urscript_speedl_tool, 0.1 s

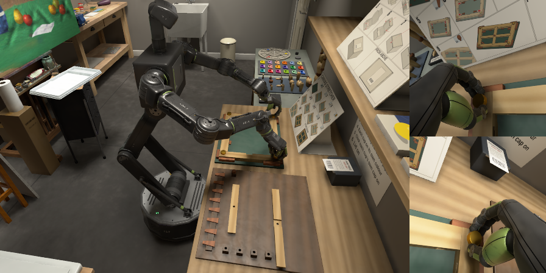R 323 873 964, 0 100 1, 88 0 -48, 18, tips 14 31 124, 25 64 126, 6 65 125, -10 40 59, -21 40 53. L 377 872 1314, -1 100 1, -96 -1 -28, 19, tips 15 -35 123, 24 -67 125, 6 -70 125, -10 -40 59, -21 -40 54. Base. Camera 926, -2 61 79, 100 3 0

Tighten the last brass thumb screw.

speedl(in_tool([0.007, -0.001, 0.001, -0.07, -0.03, 2.11]), a=5) # right
rq_move(245) # right
set_thumb([0.004, 0.009, -0.002]) # right
set_index([0.000, 0.000, 0.000]) # right
set_middle([0.000, 0.000, 0.000]) # right
set_ring([0.000, 0.000, 0.000]) # right
set_little([-0.004, 0.010, -0.018]) # right
speedl(in_tool([-0.002, 0.007, 0.001, 0.01, 0.00, 2.20]), a=5) # left
rq_move(244) # left
set_thumb([0.000, 0.000, 0.000]) # left
set_index([0.000, 0.000, 0.000]) # left
set_middle([0.000, 0.000, 0.000]) # left
set_ring([0.000, 0.000, 0.000]) # left
set_little([0.000, 0.000, 0.000]) # left
set_base([0.000, 0.000, 0.00])
